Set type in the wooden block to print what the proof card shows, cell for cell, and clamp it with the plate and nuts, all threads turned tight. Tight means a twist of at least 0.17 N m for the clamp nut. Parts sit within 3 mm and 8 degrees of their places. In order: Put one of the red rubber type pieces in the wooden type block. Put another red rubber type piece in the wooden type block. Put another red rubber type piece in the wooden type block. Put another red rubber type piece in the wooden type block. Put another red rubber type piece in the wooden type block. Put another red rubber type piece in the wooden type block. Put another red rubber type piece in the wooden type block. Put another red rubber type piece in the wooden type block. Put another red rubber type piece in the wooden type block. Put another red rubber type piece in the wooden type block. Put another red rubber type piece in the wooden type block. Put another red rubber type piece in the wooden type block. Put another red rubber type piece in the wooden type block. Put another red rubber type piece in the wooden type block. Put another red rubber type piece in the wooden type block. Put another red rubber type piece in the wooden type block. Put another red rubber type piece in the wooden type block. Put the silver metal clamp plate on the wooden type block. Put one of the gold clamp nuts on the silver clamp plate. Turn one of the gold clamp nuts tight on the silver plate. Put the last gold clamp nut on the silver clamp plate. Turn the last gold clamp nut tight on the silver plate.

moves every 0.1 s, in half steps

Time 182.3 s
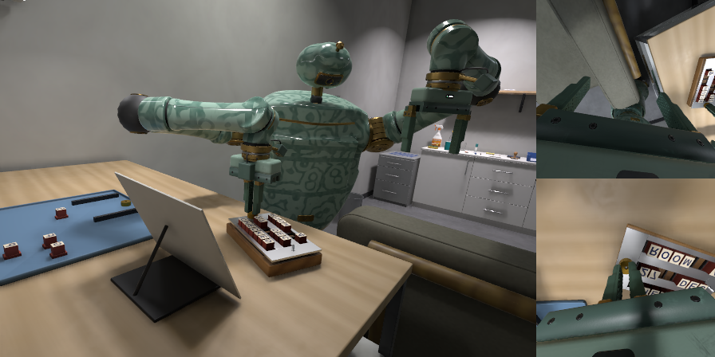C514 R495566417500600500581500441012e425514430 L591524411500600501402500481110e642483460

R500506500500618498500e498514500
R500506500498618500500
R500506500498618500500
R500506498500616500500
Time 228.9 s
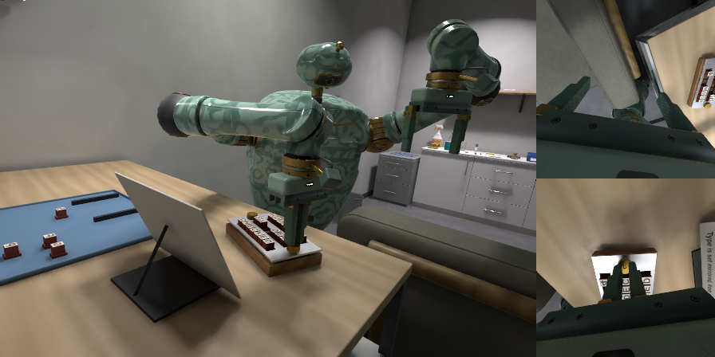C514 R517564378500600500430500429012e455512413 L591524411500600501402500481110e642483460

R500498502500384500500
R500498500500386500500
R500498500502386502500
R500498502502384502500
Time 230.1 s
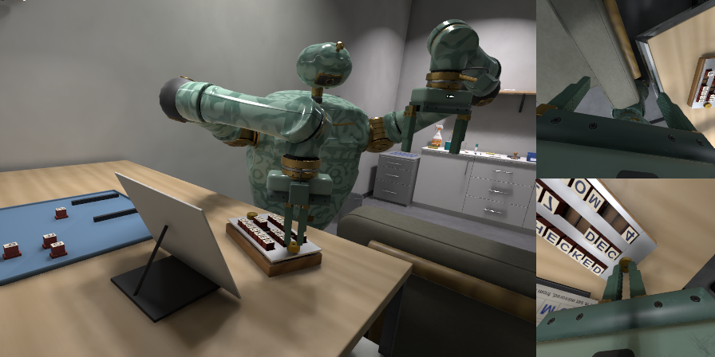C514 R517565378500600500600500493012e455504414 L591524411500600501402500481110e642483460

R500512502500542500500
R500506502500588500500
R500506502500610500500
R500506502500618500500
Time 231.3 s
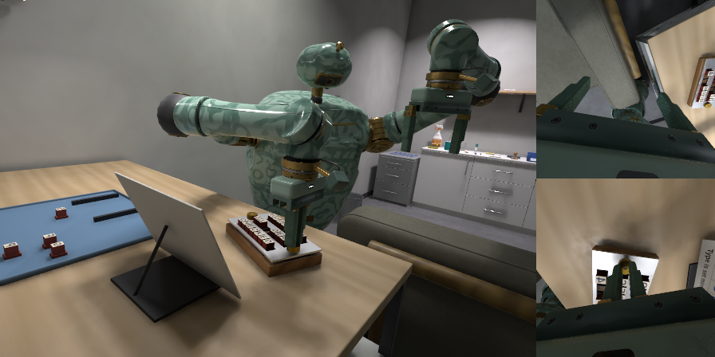C514 R517565378500600500429500429012e454512413 L591524411500600501402500481110e642484460

R500506498498616500500
R500506498498616500500
R500506498498616500500
R500506498498618500500
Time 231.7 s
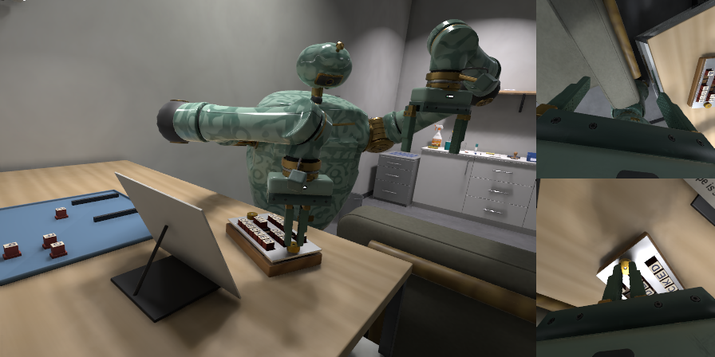C514 R517566378500600500400500504012e454515413 L591524411500600501402500481110e642484460

R500506498500618500500
R500506498500618500500
R500506498498616500500
R498506500498616500500
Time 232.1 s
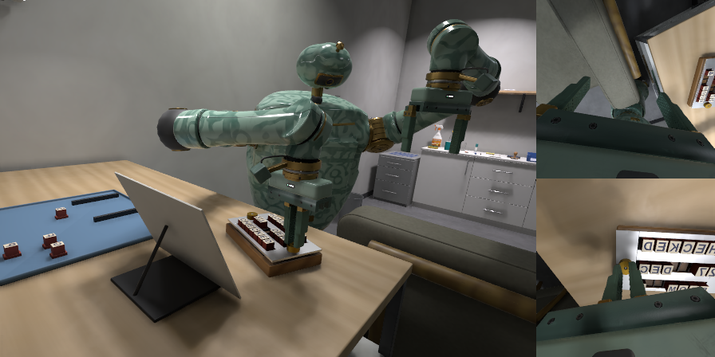C514 R517566378500600500436500577012e454520412 L591524411500600501402500481110e642484460

R498506500500618500500
R500506500500618500500
R500506500500618500500
R500506500500616500500e508534499
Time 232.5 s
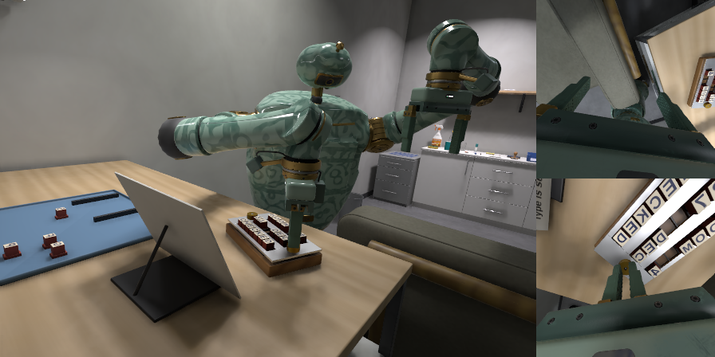C514 R516566378500600500515500599012e455524412 L591524411500600501402500481110e642484460

R500506500500618500500
R500506500500618500500
R500506500500616500500
R500506500498610500500
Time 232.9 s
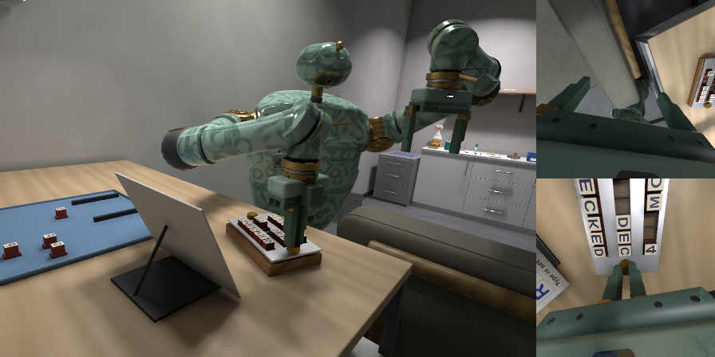C514 R517566378500600500583500556012e457530412 L591524411500600501402500481110e642483460

R500506500498572500500
hold
hold
hold
R500498500
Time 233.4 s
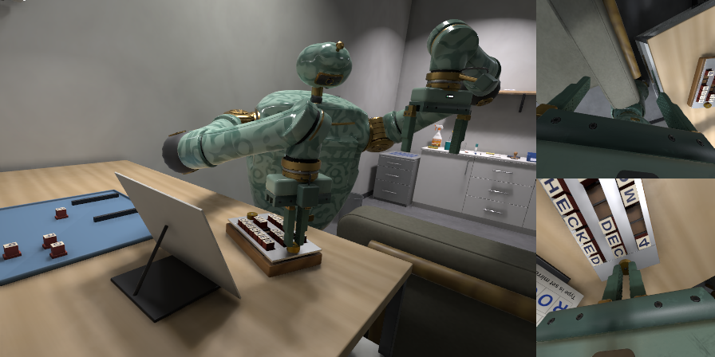C514 R517566378500600500593500537012e457532412 L591524411500600501402500481110e642483460

R500492500500494500500
R500490500500456500500
R500492500500412500500
R500496500500390500500
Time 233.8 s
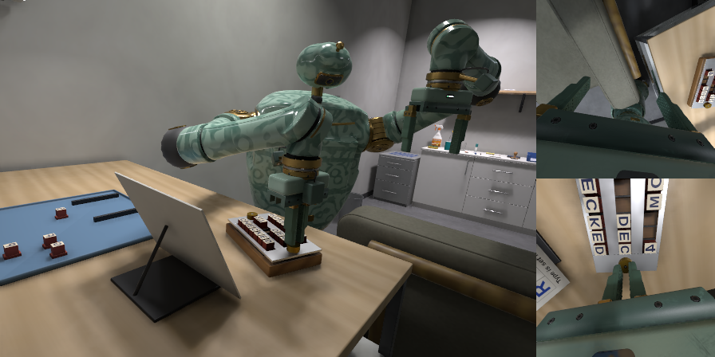C514 R517564378500600500569500572012e457529412 L591524411500600501402500481110e642483460

R500498500500386500500
R500500502500386502500e496482499
R498500502500386502500
R498498500500386500500
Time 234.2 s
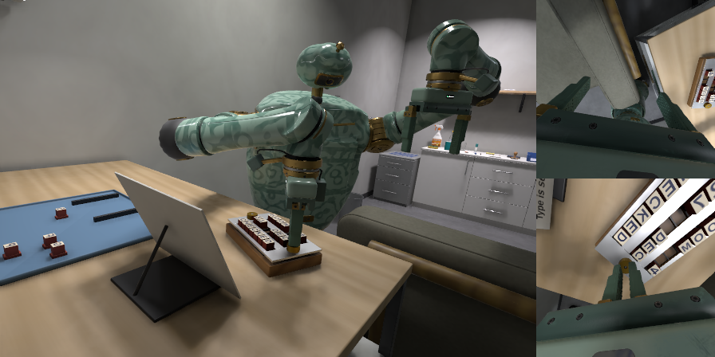C514 R517565378500600500493500600012e456524412 L591524411500600501402500481110e642484460

R500496500500386500500
R500498502500386500500
R500500502500386500500
R500498502500384500500
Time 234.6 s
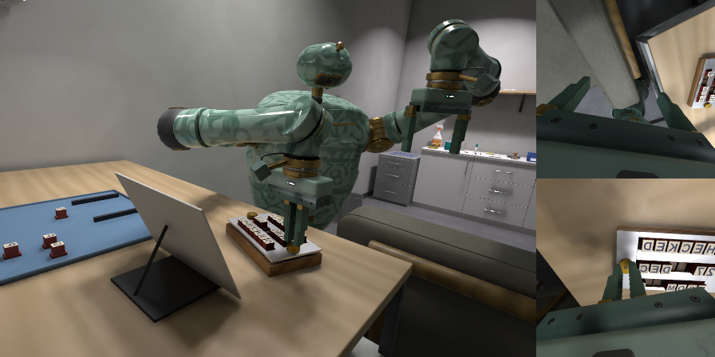C514 R517565378500600500421500562012e455519412 L591524411500600501402500481110e642484460

R500498502500386500500
R500498500500386502500
R500498500500386502500
R500498502502386500500
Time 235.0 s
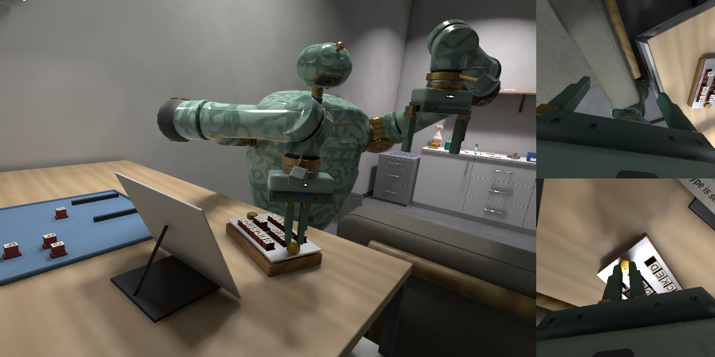C514 R517564378500600500401500483012e455514413 L591524411500600501402500481110e642484460

R500498502502386500500
R500500500500386500500
R500500500500386500500
R500498502500384500500
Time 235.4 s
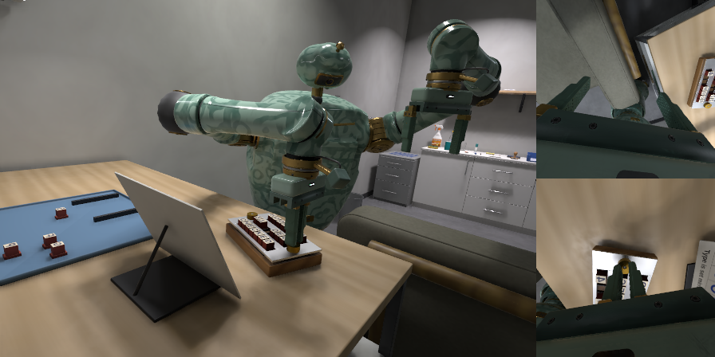C514 R517564378500600500446500416012e455511413 L591524411500600501402500481110e642484460

R500498502500384500500
R500498502500386500500
R500498500502386502500
R500498500502386502500
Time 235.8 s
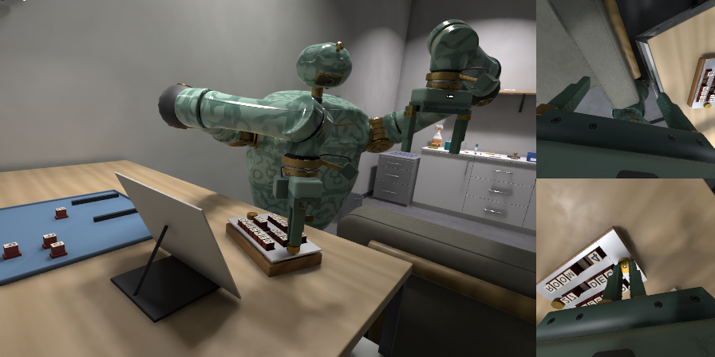C514 R517564378500600500527500404012e455507414 L591524411500600501402500481110e642484460

R500498502502386500500
R498498502500386500500
R498498502500384500500
R500500500500386500500
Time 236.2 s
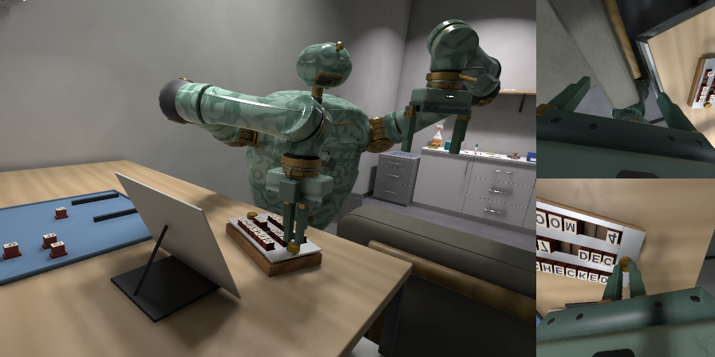C514 R517564378500600500589500455012e455505414 L591524411500600501402500481110e642484460

R500500500502394500500
R500506500500432502500
R500514502500480500500
R500512502500542500500
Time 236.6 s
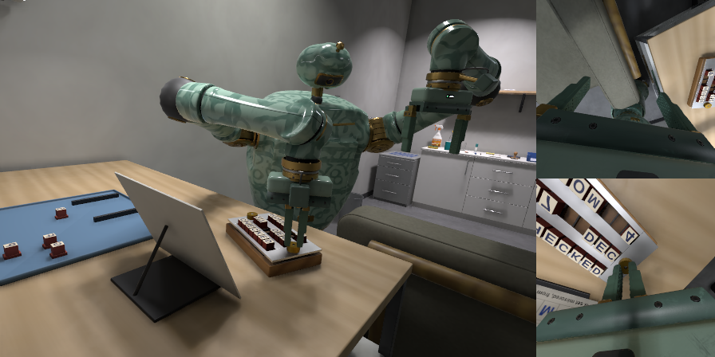C514 R517566378500600500599500489012e455504414 L591524411500600501402500481110e642484460

R500506502500590500500e499520496
R500506502500612500500
R500506500500616500500
R500506500498616500500
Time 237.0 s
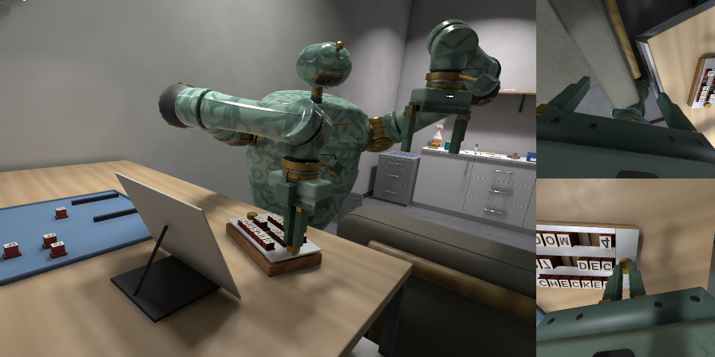C514 R516566378500600500563500422011e455507414 L591524411500600501402500481110e642483460

R500506500498618500500
R500506500498618498500
R500506500500616498500
R500506500500616500500
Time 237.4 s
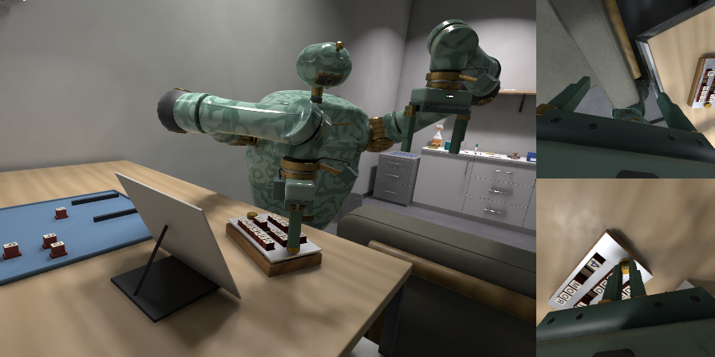C514 R516566378500600501485501401012e454510413 L591524411500600501402500481110e642483460

R500506498498616500500
R502506498498618500500
R502506498498618500500
R500506498500618500500
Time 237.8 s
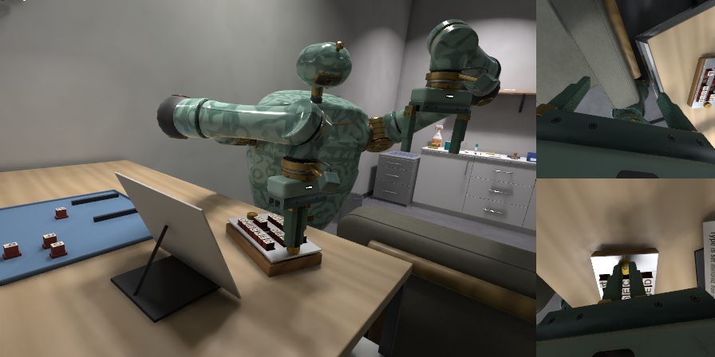C514 R517566378500600500416500445012e454513413 L591524411500600501402500481110e642483460

R500506498498616500500
R500506498498616500500
R500506500498618500500
R500506498500618500500
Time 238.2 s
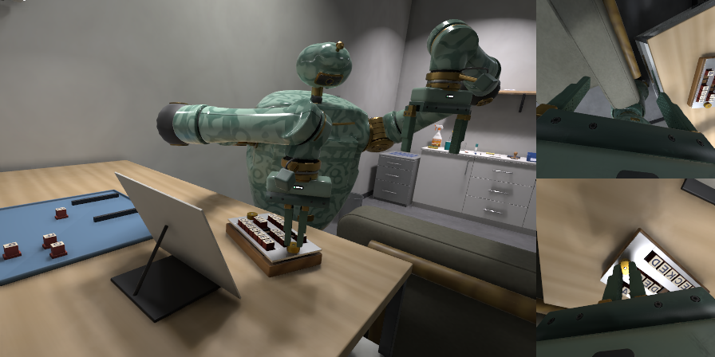C514 R517566378500600500403500526012e454517413 L591524411500600501402500481110e642483460

R500506498500616500500
R500506498498616500500
R500506500498616500500
R500506500500618500500
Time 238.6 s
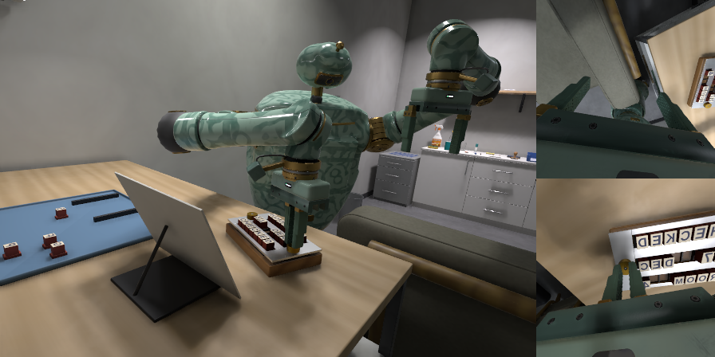C514 R517566378500600500454500589012e454521412 L591524411500600501402500481110e642483460

R500506500500618500500
R500506500500616500500
R500506500500618500500
R500506500500618500500e506536499
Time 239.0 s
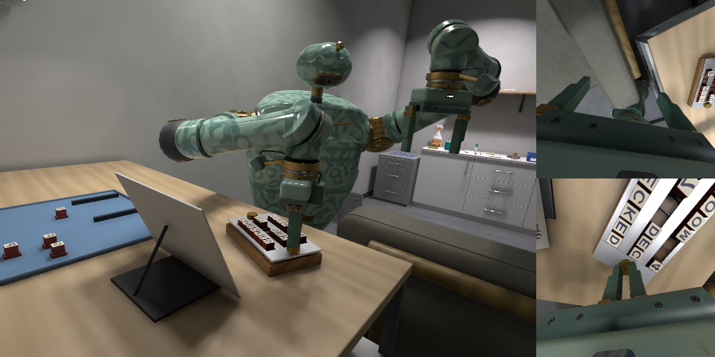C514 R517566378500600500535500594012e455525412 L591524411500600501402500481110e642483460

R500506500498616500500
R500506500498616500500
R500506500500610500500
R500506498500572500500
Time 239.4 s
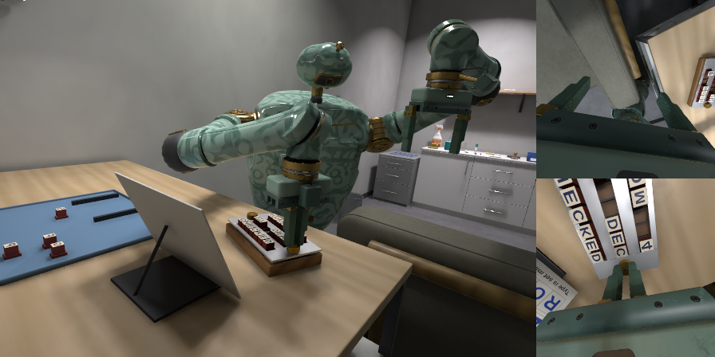C514 R517566378500600500591500542012e457531412 L591524411500600501402500481110e642484460

R500506498500528500500
hold
hold
R500498498
R500492498500494500500
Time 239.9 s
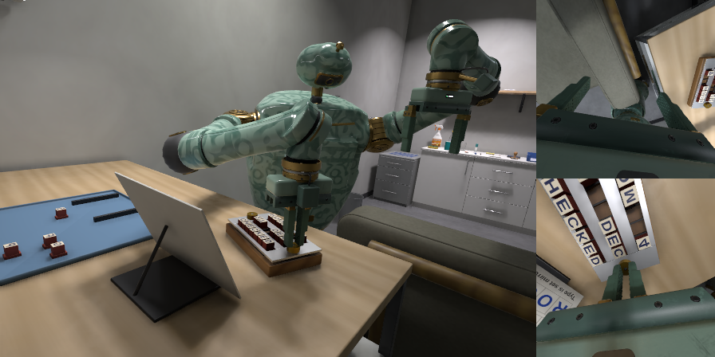C514 R517566378500600500593500537012e457532412 L591524411500600501402500481110e642484460

R500490500500456500500
R500492502498412500500
R498496502498390500500
R498500502500388500500
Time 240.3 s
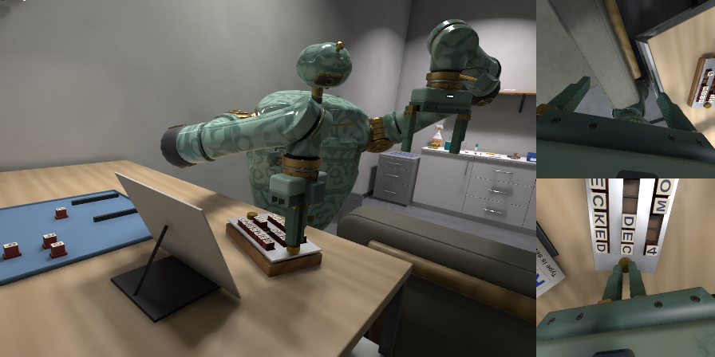C514 R517564378500600500561500579012e456528412 L591524411500600501402500481110e642483460

R500500500500386500500
R500498500500386502500
R500498502500386502500e500482500
R500498502500386500500
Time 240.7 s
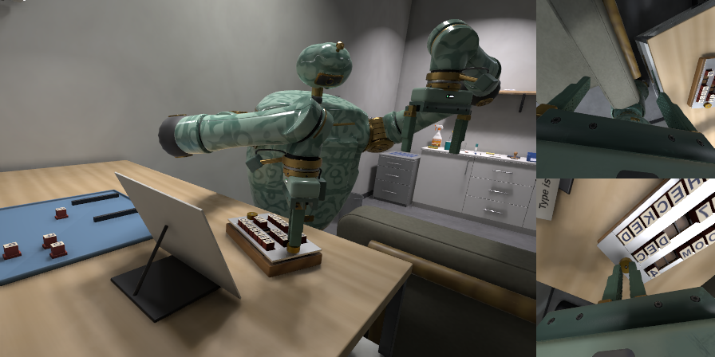C514 R517564378500600500483500598012e455523412 L591524411500600501402500481110e642483460

R500500500502386500500
R498498500500386500500
R500498502500386500500
R500498502500386500500
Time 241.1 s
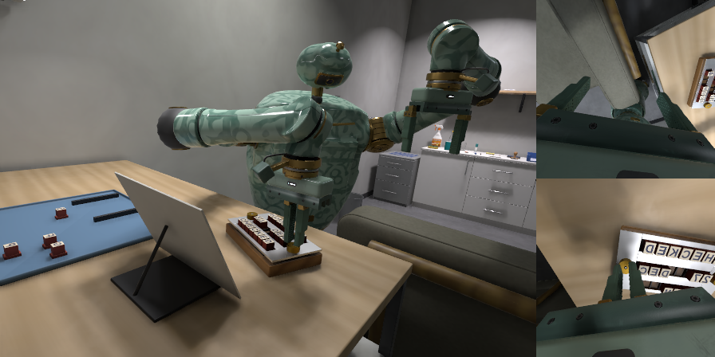C514 R517565378500600500415500553012e454518412 L591524411500600501402500481110e642483460

R500498500500386500500
R500498500500384500500
R500498502500386500500
R500498502500386502500
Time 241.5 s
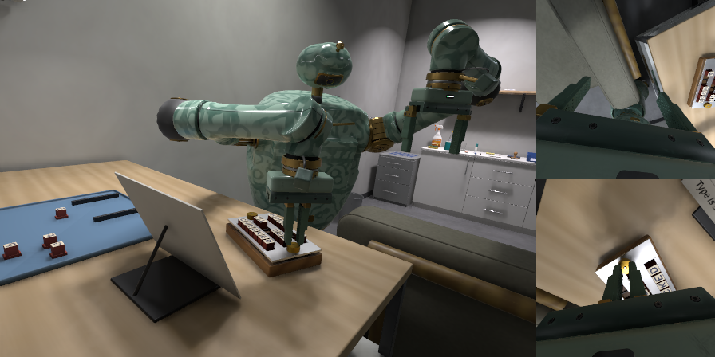C514 R517564378500600500404500473012e454514413 L591524411500600501402500481110e642483460

R500500502500386502500
R500498500500386500500
R500498502502384500500
R500498502502384500500
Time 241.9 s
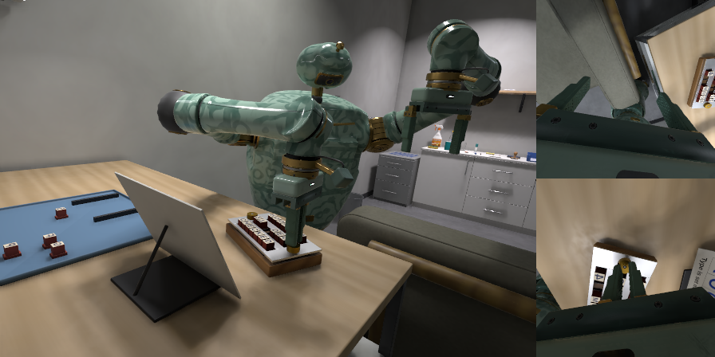C514 R517564378500600500456500410012e455510413 L591524411500600501402500481110e642483460

R500500500500386500500
R498498500500386500500
R498498502500386500500
R500498502500386502500
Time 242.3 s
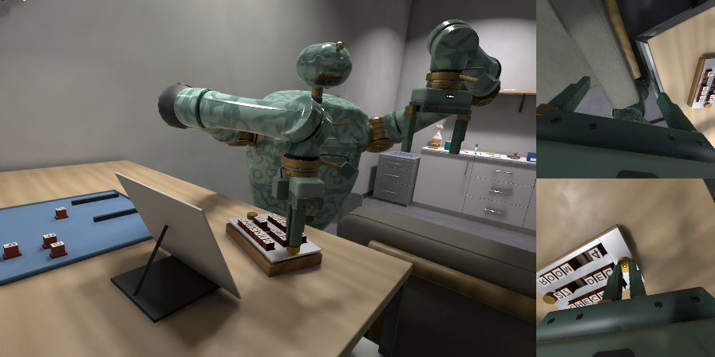C514 R517565378500600500537500407012e455507414 L591524411500600501402500481110e642483460

R500498502502386502500
R500500500502394500500
R500508500500432500500
R500514502500482500500
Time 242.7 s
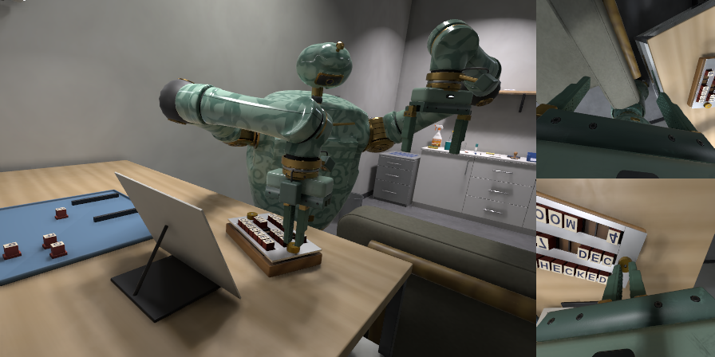C514 R517565378500600500588500453012e455505414 L591524411500600501402500481110e642483460

R500510502500542500500
R500506502500588500500
R500506500500612500500e497526495
R500506500500618500500
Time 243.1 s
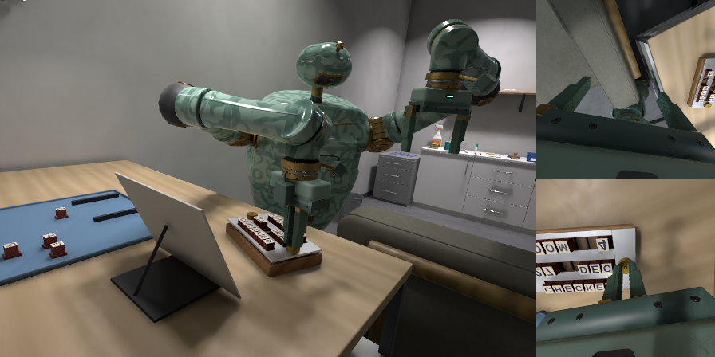C514 R516566378500600500555500416012e455507414 L591524411500600501402500481110e642484460

R500506500498618500500
R500506500498618500500
R500506500498616498500
R500506500498616500500
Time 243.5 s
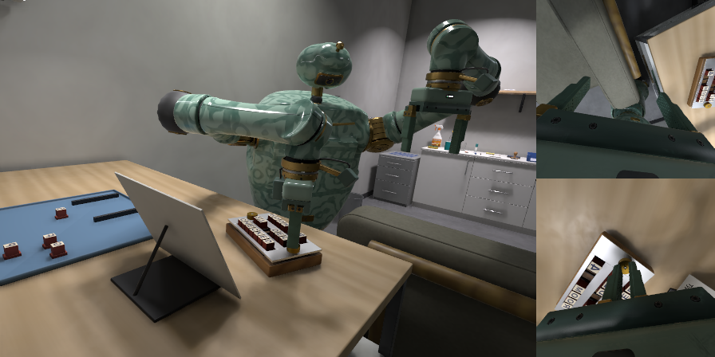C514 R516566378500600500474500403012e454511413 L591524411500600501402500481110e642484460

R500506498500616500500
R500506498500618500500
R500506498498618500500
R500506498498618500500
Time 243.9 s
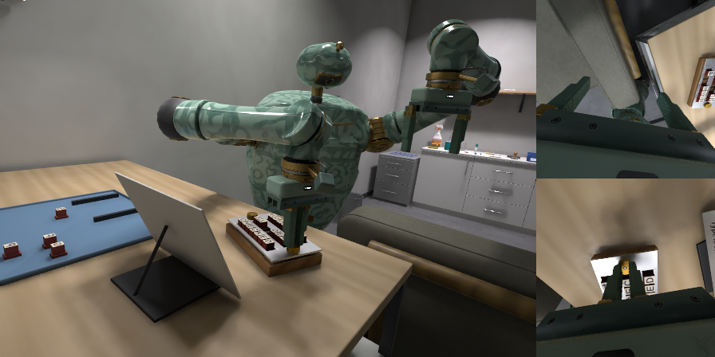C514 R517566378500600501411500454012e454514413 L591524411500600501402500481110e642484460

R500506498498616500500
R500506498498616500500
R500506498498618500500
R500506498500618500500
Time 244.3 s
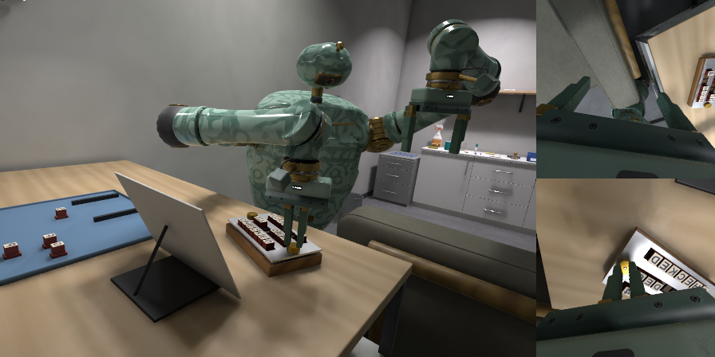C514 R517566378500600500406501535012e454518412 L591524411500600501402500481110e642484460

R500506500500618500500
R500506500500618500500
R500506500500616500500
R500506500500618500500
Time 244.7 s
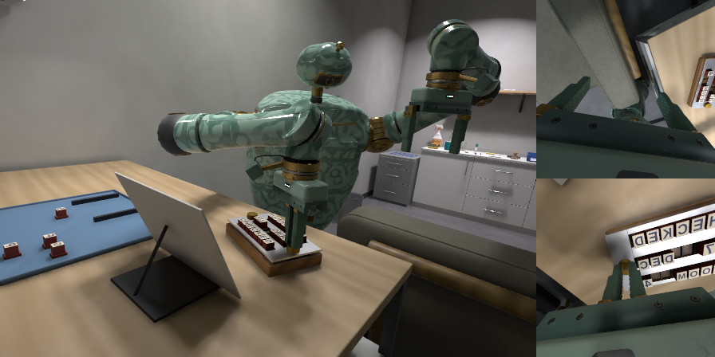C514 R517566378500600500464500593012e455523412 L591524411500600501402500481110e642484460

R500506500500616500500
R500506500500616500500
R500506500500618500500
R500506500500618500500
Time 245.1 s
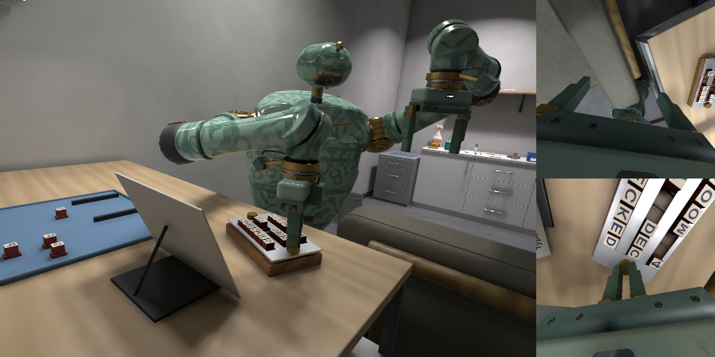C514 R517566378500600500545500590012e456527412 L591524411500600501402500481110e642484460

R500506500500618500500
R500506500500610500500e510534500
R500506500500572500500
hold
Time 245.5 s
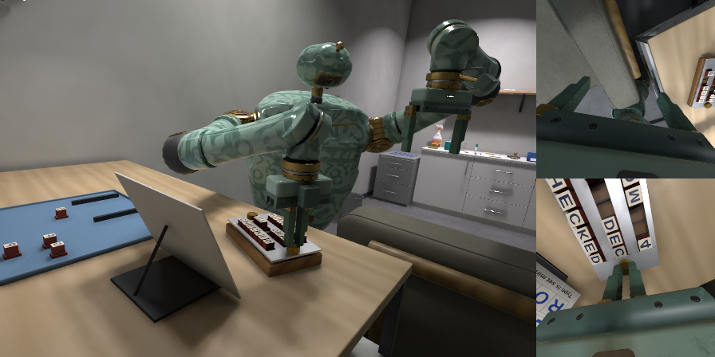C514 R517566378500600500592500539012e457532412 L591524411500600501402500481110e642484460

hold
hold
R500498500
R500492500500494500500
R500490500500456500500
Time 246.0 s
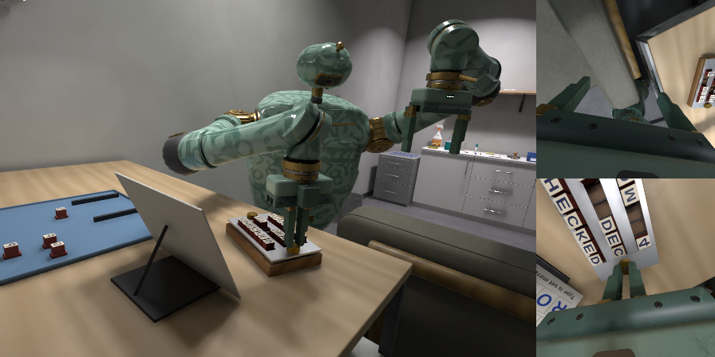C514 R517566378500600500592500539012e457532412 L591524411500600501402500481110e642484460

R500492500500412500500
R500496500500390500500
R500498500500388500500
R500498502500386500500
